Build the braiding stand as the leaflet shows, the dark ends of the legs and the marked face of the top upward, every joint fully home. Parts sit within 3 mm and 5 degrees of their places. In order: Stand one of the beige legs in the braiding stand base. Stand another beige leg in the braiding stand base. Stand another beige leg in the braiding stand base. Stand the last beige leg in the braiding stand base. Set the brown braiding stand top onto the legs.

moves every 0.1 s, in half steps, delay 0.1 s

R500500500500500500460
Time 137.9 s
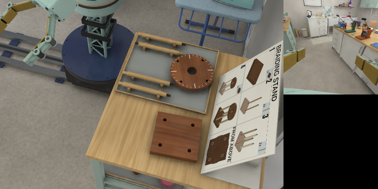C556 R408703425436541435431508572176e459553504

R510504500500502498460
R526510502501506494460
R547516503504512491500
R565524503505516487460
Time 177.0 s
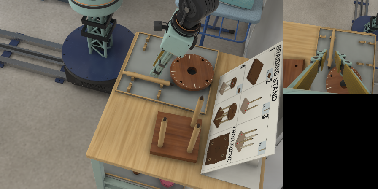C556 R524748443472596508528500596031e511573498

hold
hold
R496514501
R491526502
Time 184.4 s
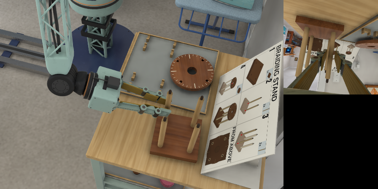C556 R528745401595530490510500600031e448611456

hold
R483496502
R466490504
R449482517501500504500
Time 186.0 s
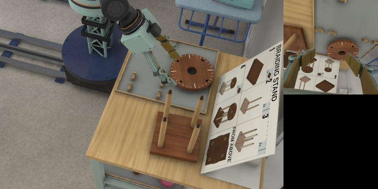C556 R539746443558581490518499598123e477568490

R571526566506502534540
R561532547504502528531
R542540522
R521534505501500504500
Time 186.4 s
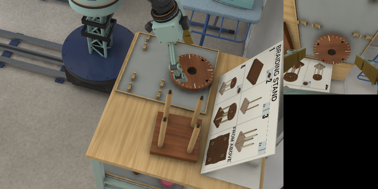C556 R553752454539592492521500598176e498564501

hold
hold
hold
R500504500
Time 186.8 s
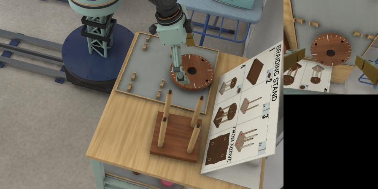C556 R554755455538592492521500598176e502567500

R504512499
R511524496
R517536496
R519544496
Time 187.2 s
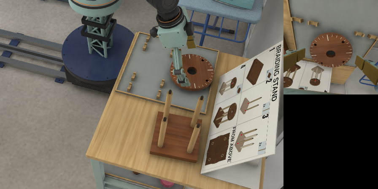C556 R557760454538592492520500598176e505571497

R517542496
R515536497
R511526496
R509516498
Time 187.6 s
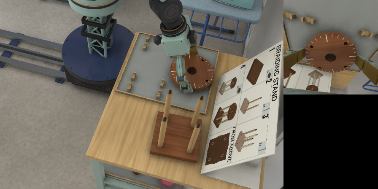C556 R560767454538592493520500598176e509577493

R502508499
R500502500
R500500500500500500500
R500498500500500500460
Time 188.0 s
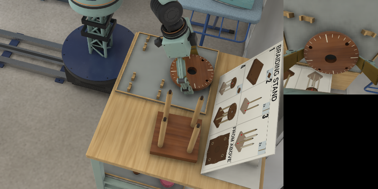C556 R560769453539592492520500598176e510579492

R500500500500500500460
R500500500500500500460
R500500500500500500460
R500500500500500500490
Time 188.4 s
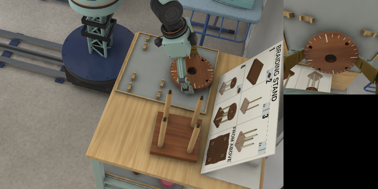C556 R560769453539592493520499598168e510579492

R500500500500500500490
R500500500500500502490
hold
hold
R500500498498500500500
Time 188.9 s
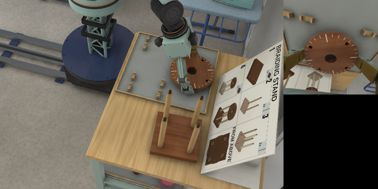C556 R560769453538592493520499598168e510579492

hold
hold
hold
R500484500
